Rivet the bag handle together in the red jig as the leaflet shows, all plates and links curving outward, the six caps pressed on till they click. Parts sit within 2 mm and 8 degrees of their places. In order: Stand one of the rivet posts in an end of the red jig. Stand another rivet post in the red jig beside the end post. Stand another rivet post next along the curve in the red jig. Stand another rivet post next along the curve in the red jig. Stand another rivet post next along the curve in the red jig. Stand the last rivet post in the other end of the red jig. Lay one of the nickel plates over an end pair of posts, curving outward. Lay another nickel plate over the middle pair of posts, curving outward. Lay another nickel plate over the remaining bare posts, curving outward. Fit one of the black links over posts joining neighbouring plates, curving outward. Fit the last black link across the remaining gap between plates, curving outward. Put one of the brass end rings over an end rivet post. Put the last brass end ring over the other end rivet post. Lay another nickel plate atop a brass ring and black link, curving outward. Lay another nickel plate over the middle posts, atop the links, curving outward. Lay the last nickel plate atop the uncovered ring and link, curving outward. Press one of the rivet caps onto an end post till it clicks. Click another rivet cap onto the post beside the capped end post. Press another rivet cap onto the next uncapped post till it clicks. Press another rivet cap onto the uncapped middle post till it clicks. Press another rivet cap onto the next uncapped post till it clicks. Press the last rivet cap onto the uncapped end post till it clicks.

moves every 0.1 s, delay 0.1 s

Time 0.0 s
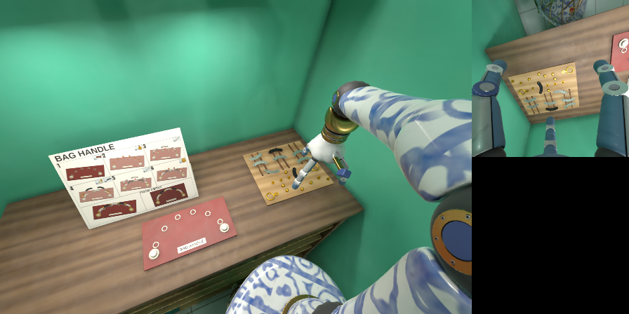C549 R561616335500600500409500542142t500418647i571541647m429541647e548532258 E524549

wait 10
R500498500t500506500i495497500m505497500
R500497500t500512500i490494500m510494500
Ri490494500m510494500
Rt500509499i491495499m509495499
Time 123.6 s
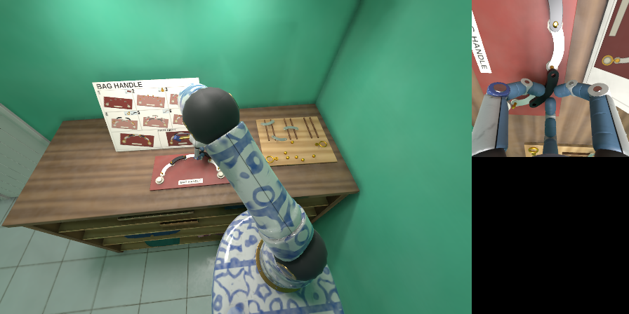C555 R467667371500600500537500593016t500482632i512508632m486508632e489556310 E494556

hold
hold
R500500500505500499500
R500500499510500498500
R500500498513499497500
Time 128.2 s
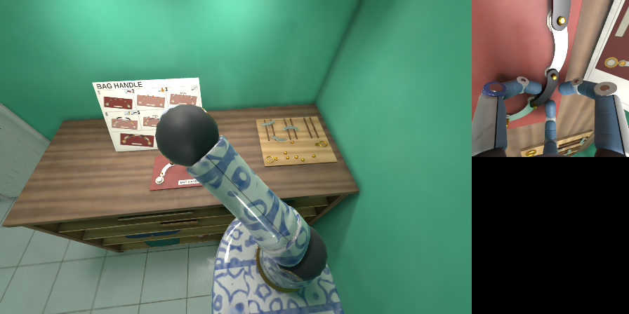C555 R467672372507596527535472589030t500476633i520511633m481511633e481556299 E494556

R501486500500501500500t500498500i503502500m497502500
R505477500499504501500t500493500i507504500m493504500
R511473499498509501500
R525478499497514502500
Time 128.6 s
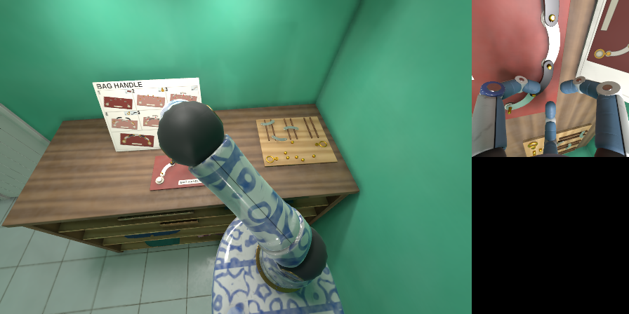C555 R469663371507596525541474587041t500471633i525514633m476514633e485551296 E494556

R537487499497518503500
R546493499496520504500
R550496498496521504500
R552498498496521503500
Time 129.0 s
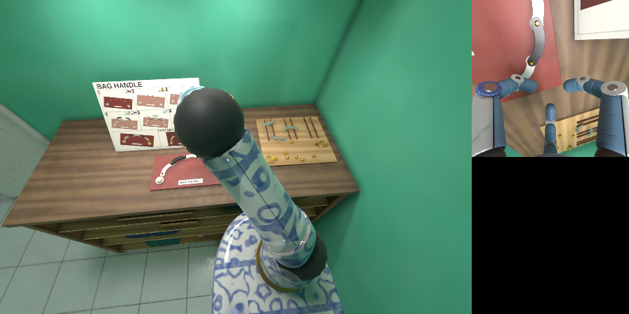C555 R487660370508598518566481573045t500469633i527515633m474515633e493546298 E494556

R553499498496520503500
R553500498496520504500
R553500498496520504500
R553500498496520503500
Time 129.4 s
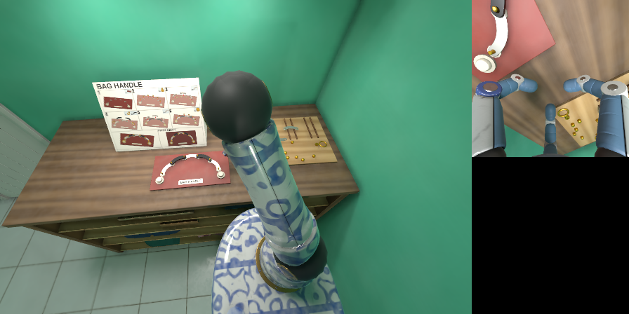C555 R510660369506599510585490551045t500469633i527515633m474515633e503543302 E494556

R553500497496520503500
R552501498496520503500
R548503498496520504500
R538507499496518503500
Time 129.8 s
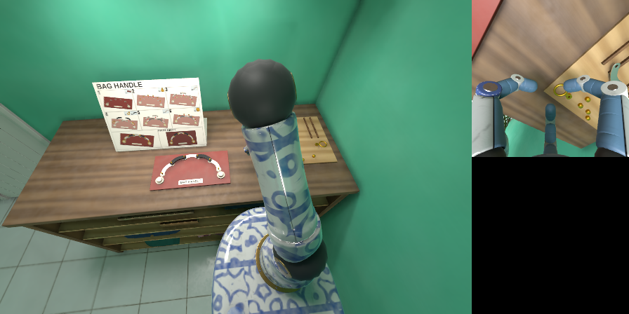C555 R532660367502600503597497524045t500469633i527515633m474515633e511543308 E494556

R527511499497515502500
R514512499498509501500
R504510499
R500506500
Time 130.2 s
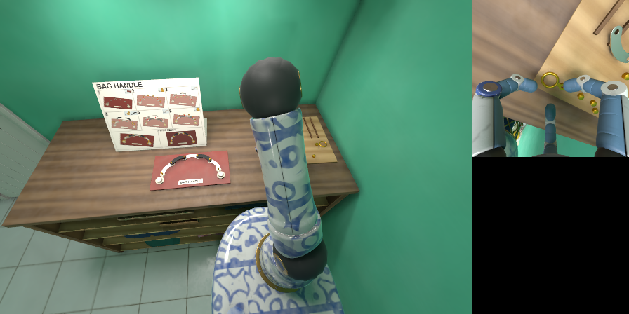C555 R539665367500600500600500509045t500469633i527515633m474515633e513546314 E494556

hold
hold
hold
R500505500e497503503
R500511499e497506506
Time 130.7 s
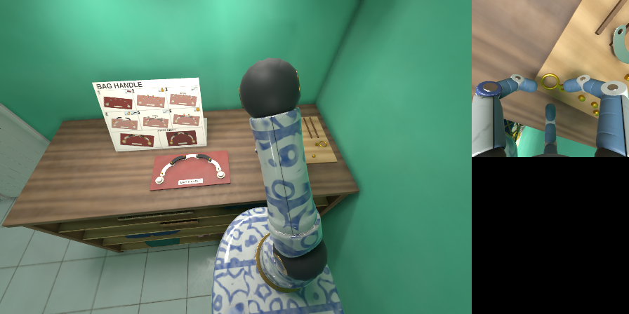C555 R539666367500600500600500510045t500469633i527515633m474515633e513547315 E494556

R500516500501499500500e499507509
R500518499
R500514499500499501500
R500509500t500501500i497499500m503498500
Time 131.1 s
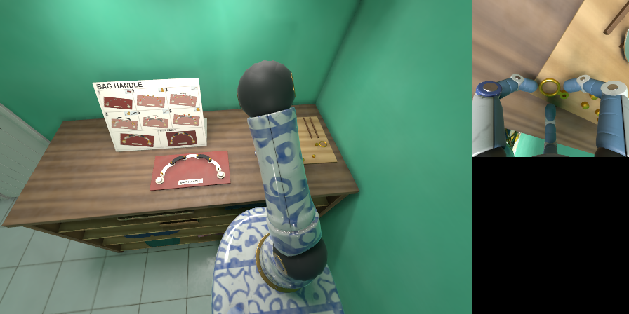C555 R539673366500600500599500511045t500469633i527515633m474515633e513550319 E494556

R500505500t500503500i495497500m505497500
R500502500
Rt500505500i496497500m504497500
Rt500505500i496498500m504497500
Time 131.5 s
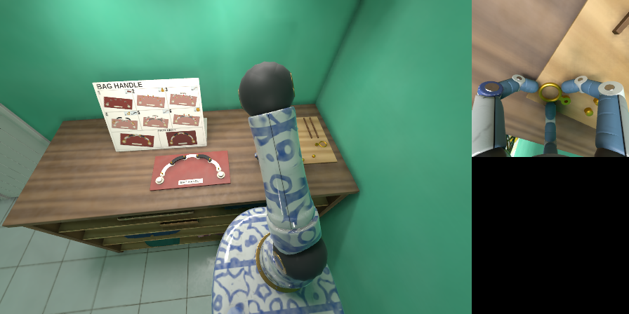C555 R539674367500600500599500511037t500472633i523513632m478513633e513551320 E494556

Ri499500500m501500500
Rt500501499i497498498m503498498
Rt500503497i493496496m507496496
R500501500t500505496i490494494m510494494
R500499500i491495495m509495495
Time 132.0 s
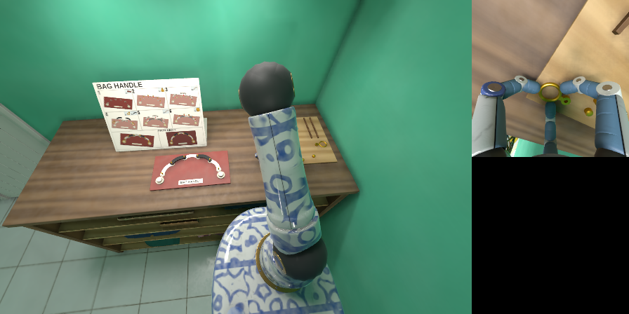C555 R539675367500600500599500511033t500474632i521512632m480512632e513551320 E494556

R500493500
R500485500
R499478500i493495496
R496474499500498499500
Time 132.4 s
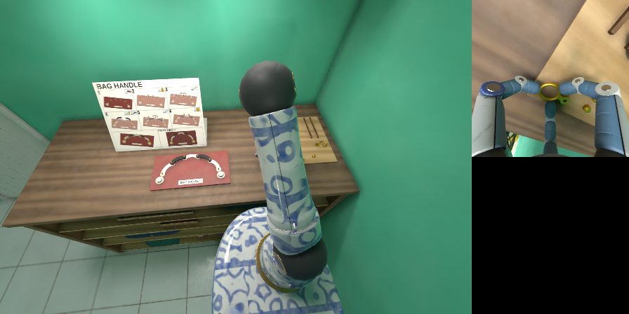C555 R539670367499600500599501511032t500474632i520512631m480512632e513548316 E494556

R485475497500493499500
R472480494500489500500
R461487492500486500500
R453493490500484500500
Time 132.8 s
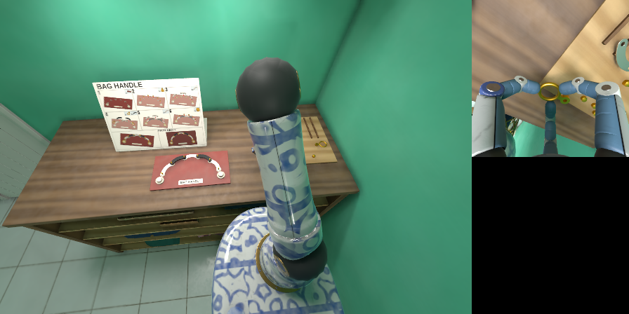C555 R531661365500600501597500523032t500474632i520512631m480512632e510543307 E494556

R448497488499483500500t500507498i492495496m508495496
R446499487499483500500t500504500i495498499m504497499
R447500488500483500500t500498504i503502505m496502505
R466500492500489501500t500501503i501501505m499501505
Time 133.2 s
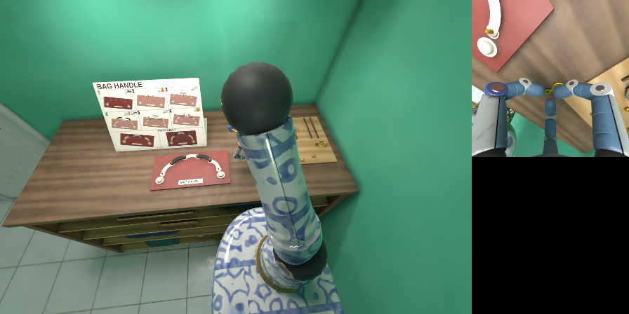C555 R508660360501600500589499546014t500482630i512507628m489506627e504541300 E494556

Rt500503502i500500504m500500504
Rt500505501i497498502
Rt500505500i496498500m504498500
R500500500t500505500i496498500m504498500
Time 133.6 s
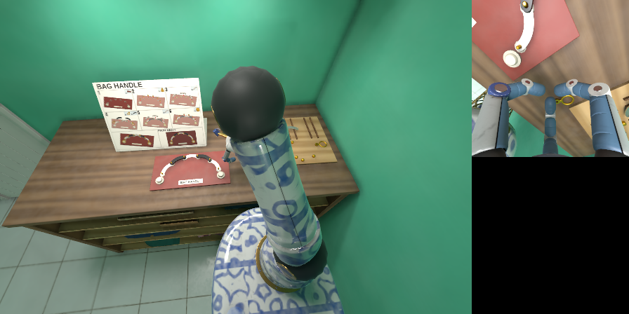C555 R502660359500600500585500552013t500484633i512507633m488507632e504541300 E494556

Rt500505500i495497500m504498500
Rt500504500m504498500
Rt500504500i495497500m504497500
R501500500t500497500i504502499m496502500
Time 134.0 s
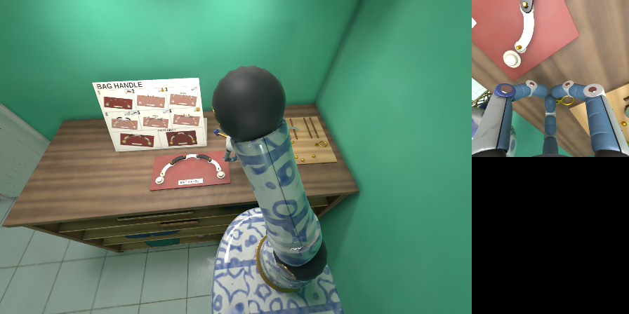C555 R502660359500600500585500552003t500490633i508504633m492505632e504541300 E494556

R508502500500503500500t500491500i509506499m491505500
R516505501500507500500t500485500i514509499m486508500
R530510503500510500500t500483500i516510500m484509500
R540514503500511500500m488507500
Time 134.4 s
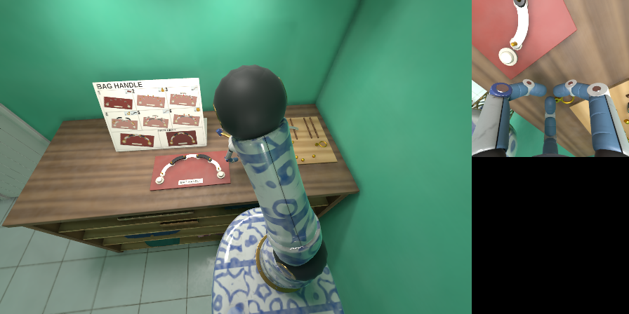C555 R507661359499600500589500546024t500479633i516510632m483509633e506542302 E494556

R540514503500512500500
R533512502500512500500
R523508501500509499500
R515505501500505499500
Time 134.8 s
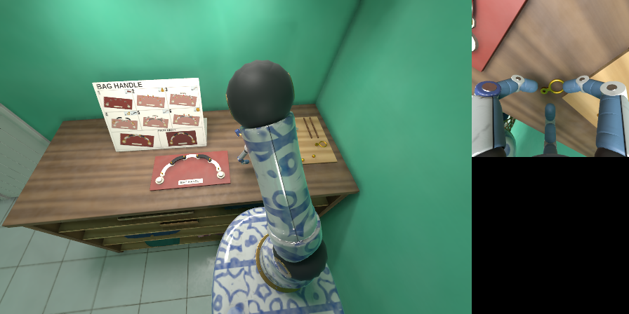C555 R523667360499600500595501530044t500470633i526515632m474515632e509544308 E494556

R507503500
R502502500500501500500
hold
hold
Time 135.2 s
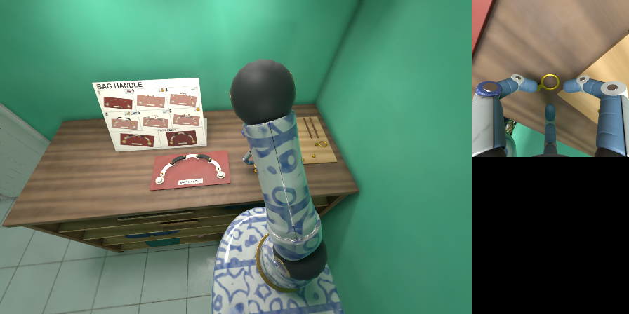C555 R526668360500600500596500527045t500470633i526515632m474515633e510544310 E494556

R500505500500499500500
R500510500500497500500
R500515500500497500500
R500517500500497500500
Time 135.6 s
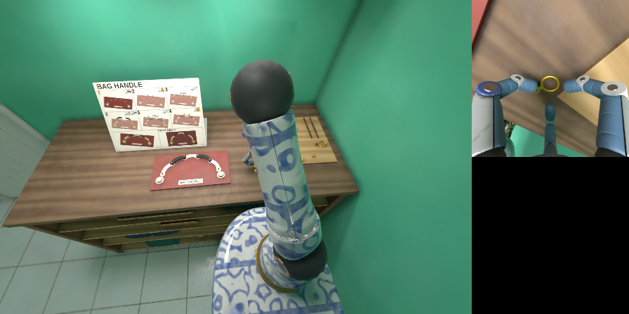C555 R526671360500600500596500529045t500470633i526515632m474515632e510546312 E494556

R500514500
R500509500i498498500m502499500
R500505500t500503500i496497500m504498500
Rm504498500
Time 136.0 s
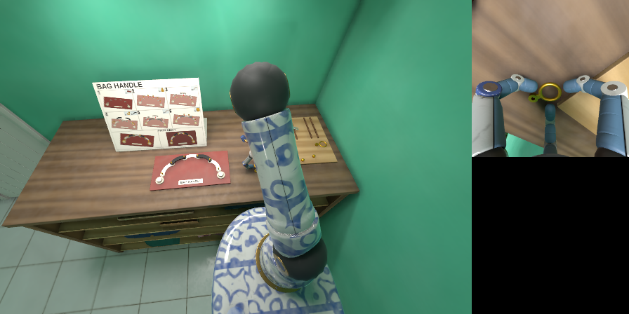C555 R526677360500600500595500531043t500470633i525515632m474515632e510549315 E494556

R500501500t500504500i496498500m504498500
Rt500505500i496498500m504498500
Rm504498500
Rt500499500i500500501m500500501
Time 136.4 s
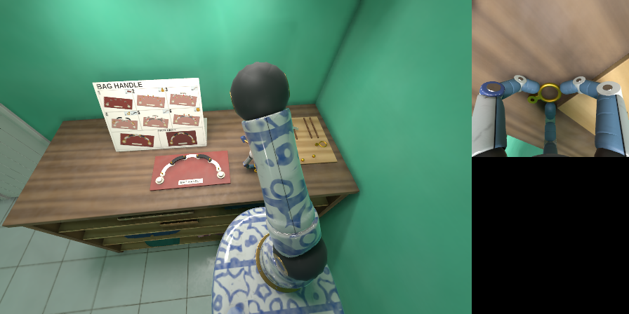C555 R525677361500600500595500531034t500474632i521512632m478512632e510549316 E494556

Rt500501499i497498498m503498498
Rt500503498i493496496m507496496
R500500499t500506497i491495495m509495495
R500496499
R500491500i493496496
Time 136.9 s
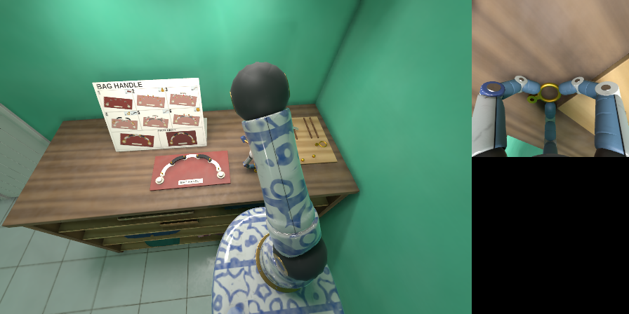C555 R526677360500600500595500531032t500475632i520511631m480511632e510548315 E494556

R500486500
R500481500
R499479500500496500500
R498479500500490500500
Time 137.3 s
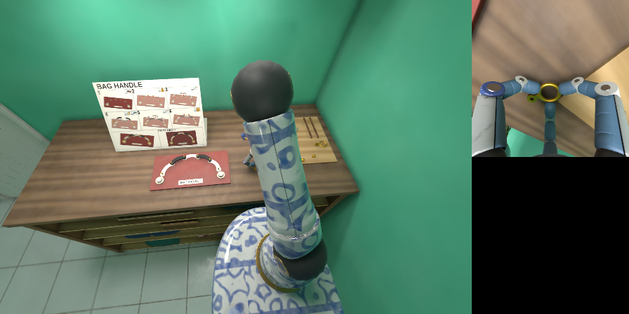C555 R525670360500600500595500532032t500475632i520511631m479511632e510544310 E494556

R492481499500480500500
R484482498500472500500
R477485496500468500500
R471489494500467500500
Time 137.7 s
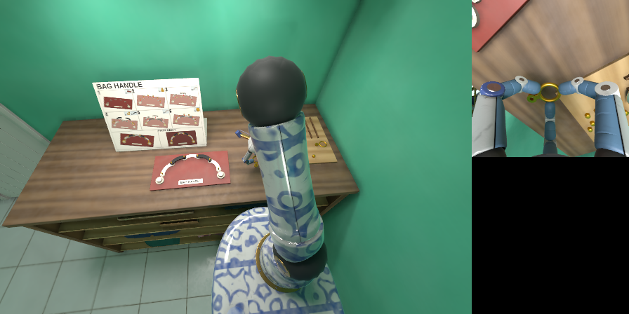C555 R521662360500600501580500560032t500475632i520511631m479511632e512540303 E494556

R466494493500466500500
R464497493499466500500
R461499493499466500500
R460499493500466500500
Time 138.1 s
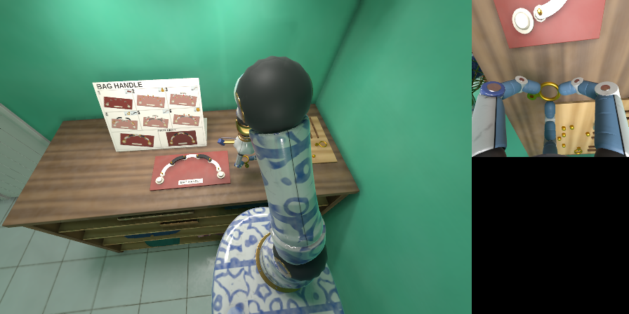C555 R506660357500600500540500592031t500475632i519511631m480511631e511539300 E494556

R460499492500466501500
R460500492500467501500
R460500492500467501500e488504499
R459500491499466500500
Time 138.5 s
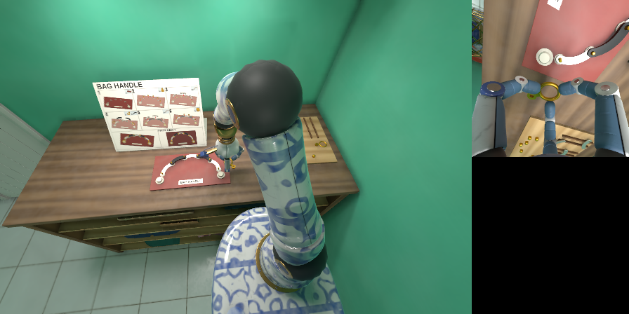C555 R489660354500600501490499600031t500475632i519511631m480511631e506540299 E494556

R459500492500466500500
R460500492500467501500i494495497m507497496
R460500492500467501500
R460500492500466500500
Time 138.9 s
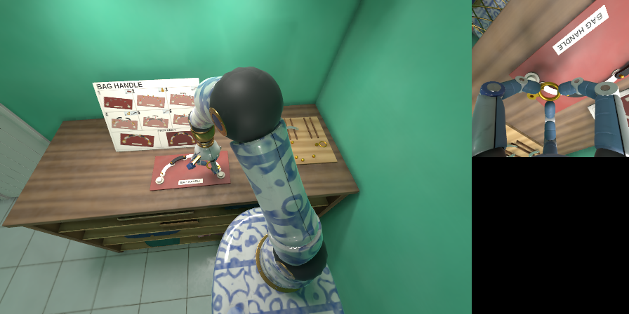C555 R471660350500600500443500582031t500475632i519511631m480511631e501543300 E494556

R460500492500466500500
R460500492500467501500
R460500492499467501500
R460500492500466501500
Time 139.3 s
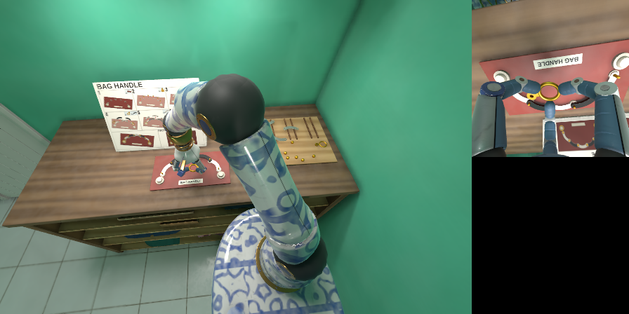C555 R454660347500600500410500544031t500475632i519511632m480511631e496547302 E494556

R460500492500466501500
R461500492500466500500
R462501493500467500500
R464502493500467501500
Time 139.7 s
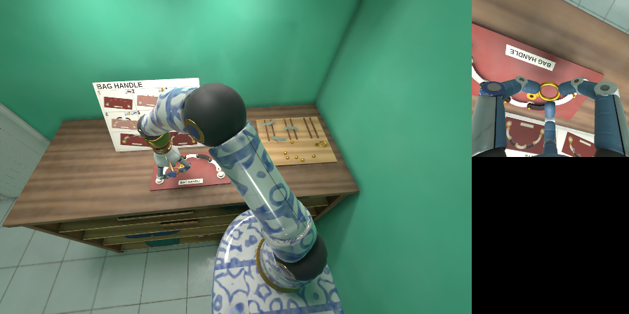C555 R436660344501600500400501494031t500475632i519511632m480511631e489553305 E494556

R467504494500470501500t500506497i495494497
R471506495500475501500
R481511496500484501500
R491513497500493501500
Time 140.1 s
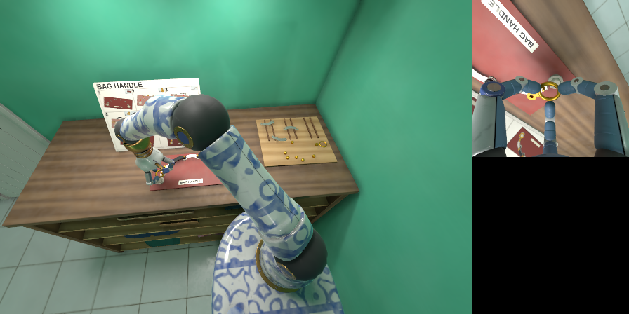C555 R423662342501600500411500454031t500475632i520510632m480511631e484560308 E494556

R497511499
R499508500
R500504500
hold
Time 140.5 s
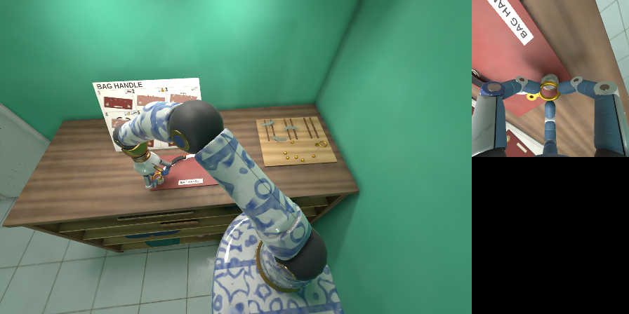C555 R421667342500600500413500451031t500475632i520510632m480511631e482562309 E494556

R501500500
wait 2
R500500500i494496496m506497497
R500500500500499500500
R500501500500495500500
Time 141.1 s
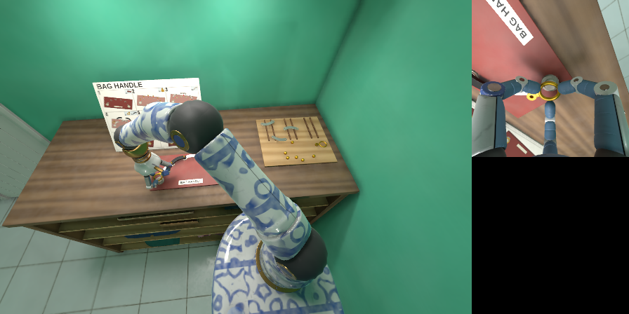C555 R422667342500600500413500452031t500475632i520510632m480511631e482562309 E494556

R500503499500491500500
R500505499500493500500
R500506499
R500506500
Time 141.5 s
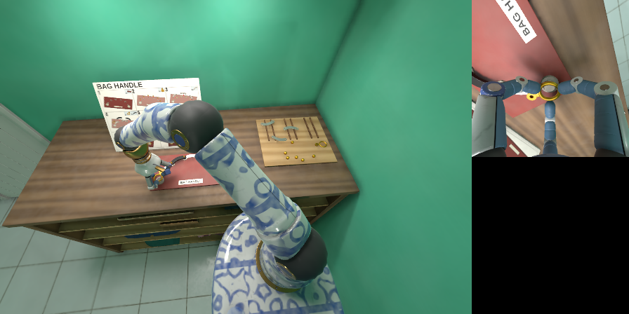C555 R421669341500600500417500444031t500475632i520510632m480511632e482563310 E494556

R500506500
R500506500
R500506500e496502497
R500504500e497501497
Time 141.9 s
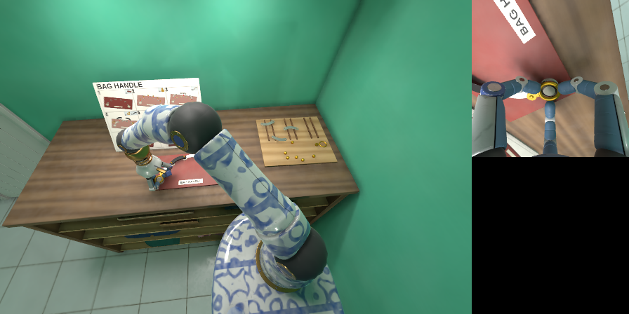C555 R421671341500600500417500444031t500475632i520510632m480511632e481564310 E494556

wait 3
Rt500504498i495497497m505497498
Rt500501499i498499499m502499499
Rt500499500i501500500m499500500
Rt500498500i501501500m499501500
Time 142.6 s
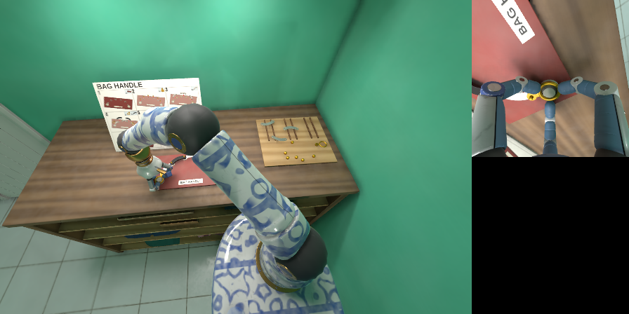C555 R421672341500600500417500444031t500475632i520510632m480511632e481564310 E494556

Rt500498500i502501500m498501500
Rt500497500i503502500m497502500
Rt500496500i505503500m496503500
Ri504503500
Ri503503501m497502501
